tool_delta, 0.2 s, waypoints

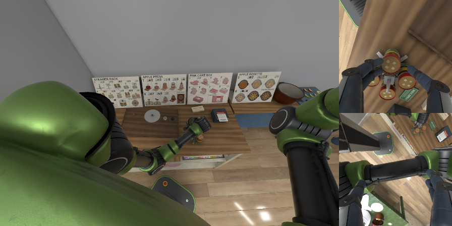R 300 206 17, 0 100 0, 54 0 84, 126, tips 0 -75 146, 12 74 147, -12 74 147. L 165 799 400, 0 100 0, -44 0 90, 51, tips 0 34 145, 12 -34 147, -12 -34 147. Base. Head 33 54. Camera 1706, 0 81 59, 100 0 0

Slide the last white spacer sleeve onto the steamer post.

R500500500500500500500 L521549491501501503491t500496500i500505500m500505500 B500500500
